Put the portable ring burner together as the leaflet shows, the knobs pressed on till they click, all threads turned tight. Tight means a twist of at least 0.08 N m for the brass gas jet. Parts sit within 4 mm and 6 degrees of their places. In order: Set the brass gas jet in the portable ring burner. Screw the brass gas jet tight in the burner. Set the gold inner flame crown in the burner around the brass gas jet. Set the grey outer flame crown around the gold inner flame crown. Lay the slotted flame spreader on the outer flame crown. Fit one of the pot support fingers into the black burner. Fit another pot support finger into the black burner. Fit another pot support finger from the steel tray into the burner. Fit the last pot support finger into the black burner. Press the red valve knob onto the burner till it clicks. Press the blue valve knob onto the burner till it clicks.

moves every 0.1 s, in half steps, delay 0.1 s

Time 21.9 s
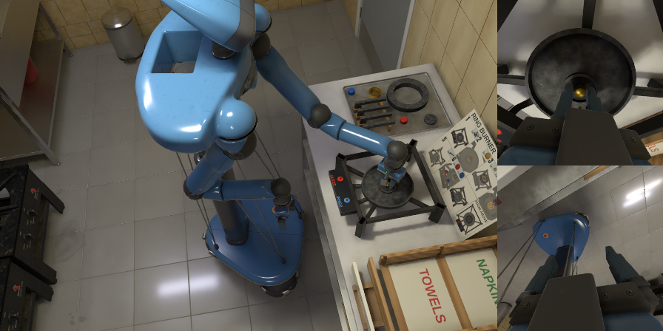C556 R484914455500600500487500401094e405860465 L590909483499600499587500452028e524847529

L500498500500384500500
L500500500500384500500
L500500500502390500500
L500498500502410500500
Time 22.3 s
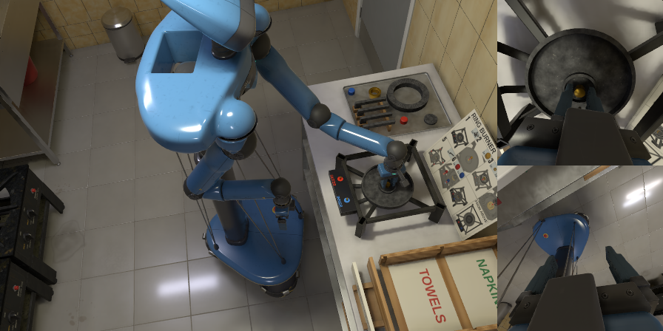C556 R484914455500600500487500401094e405860465 L590909483500600500594500535028e524847529

L500498500500434500472
L500500500500464500500
L500500500500488500500
hold
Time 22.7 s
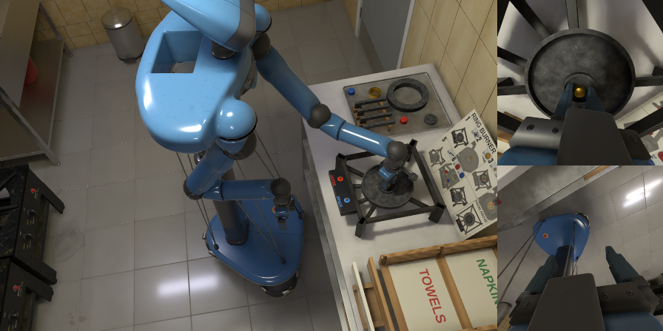C556 R484914455500600500487500401094e405860465 L590909483500600500578500563021e524847528

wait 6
L502498500
hold
hold
L502498500500526500500
L502498500500558500500
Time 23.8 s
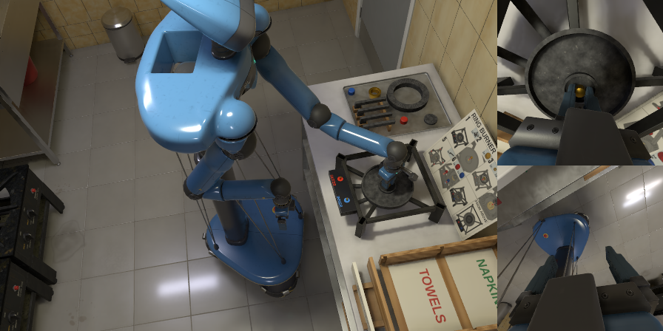C556 R484914455500600500487500401094e405860465 L590909483500600500580500560020e524847528

L502498502498586500500
L502498502498606500500
L504498502498614500500
L504498502500616500500
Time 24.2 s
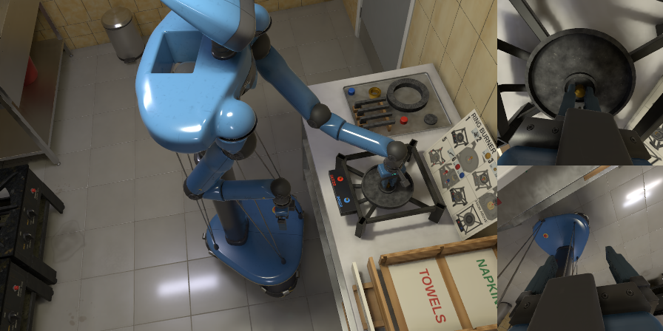C556 R484914455500600500487500401094e405860465 L590909483500600499600500507020e524847529

L504498502500618498500
L504498502498618498500
L504498502498616500500
L504498502500618498500
